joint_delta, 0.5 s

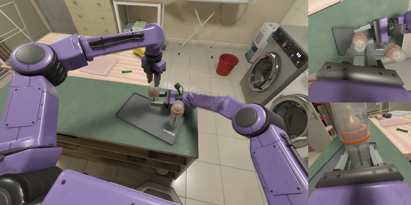R joints 92 -5 29 52 85 -73 66, 559 139 68, -10 98 -14, 99 10 1, 54. L joints 111 31 73 83 -38 -105 -121, 560 137 197, 0 0 -100, -40 -92 0, 30. Torso joints 710. Base. Camera 123 19 619, 59 16 -79, 25 -97 0

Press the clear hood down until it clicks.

R500500500500500500500495 L496502499504493507499480 B500500500
